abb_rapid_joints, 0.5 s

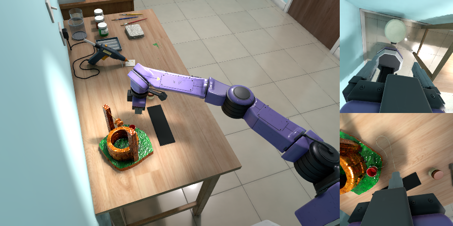R joints 99 71 82 42 55 105 137, 484 -718 73, 7 -10 -99, -33 -94 7, 0. L joints 141 -9 45 70 6 -91 73, 499 -54 193, 0 0 -100, 0 -100 0, 94. Torso joints 582. Camera 616 -86 881, -25 -57 -79, -94 33 5
T_ROB_R: MoveAbsJ [99.1,70.7,82.3,41.9,55.3,104.9,137.3], vmax, fine, tool0;
T_ROB_R: g_MoveTo 0.0;
T_ROB_L: MoveAbsJ [141.1,-9.1,44.6,70.1,5.6,-90.7,73.5], vmax, fine, tool0;
T_ROB_L: g_MoveTo 94.0;
Set_torso [582.3];

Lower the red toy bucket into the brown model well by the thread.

T_ROB_R: MoveAbsJ [112.7,80.8,81.9,70.0,38.3,105.7,133.5], vmax, fine, tool0;
T_ROB_L: MoveAbsJ [141.2,-9.2,44.6,70.1,5.6,-90.7,73.5], vmax, fine, tool0;
